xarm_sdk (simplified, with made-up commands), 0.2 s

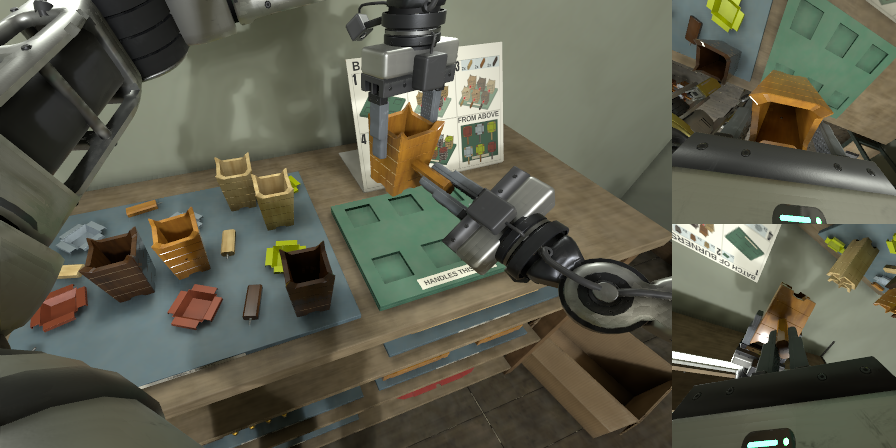R 465 65 1095, 54 84 -1, -64 40 -66, 13. L 505 125 1115, -7 -10 -99, 83 -55 -1, 71. Base. Head 26 45. Camera 113 36 1339, 63 32 -71, 45 -90 0
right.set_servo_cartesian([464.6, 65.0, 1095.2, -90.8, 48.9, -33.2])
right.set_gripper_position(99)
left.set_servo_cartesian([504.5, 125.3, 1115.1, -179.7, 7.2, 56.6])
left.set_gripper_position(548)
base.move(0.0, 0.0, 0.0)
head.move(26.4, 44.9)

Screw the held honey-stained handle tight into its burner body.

right.set_servo_cartesian([464.2, 65.9, 1094.2, -91.2, 51.4, -33.5])
right.set_gripper_position(0)
left.set_servo_cartesian([504.8, 124.9, 1115.9, -179.8, 7.2, 56.6])
left.set_gripper_position(471)
